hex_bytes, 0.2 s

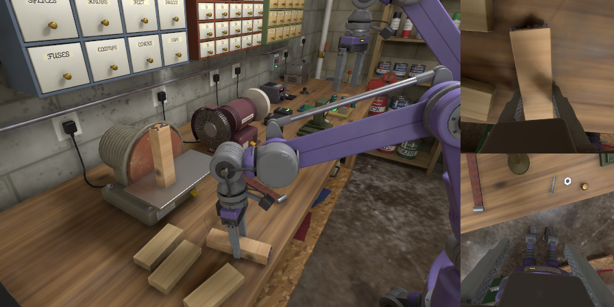R 351 211 808, 0 100 0, 81 0 59, 80. L 28 525 470, 13 99 -5, 35 0 94, 39. Camera 543, 0 49 87, 100 -1 0

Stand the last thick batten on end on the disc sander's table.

800800800800800800000800800800800800800FFF
